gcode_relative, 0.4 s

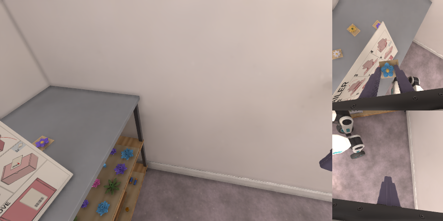R 342 -425 142, 0 0 -100, 86 -50 0, 0. L 316 388 292, 19 -9 -98, 38 -91 16, 41. Base. Camera 155 -4 499, 76 -3 -65, -4 -100 0

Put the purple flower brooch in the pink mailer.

T1 G91 G1 X1.1 Y0.0 Z-0.1
T2 G91 G1 X-1.0 Y0.1 Z0.1 A0.0 B0.0 C0.0 S39.4
M100 (base) 0.0 0.0 12.7
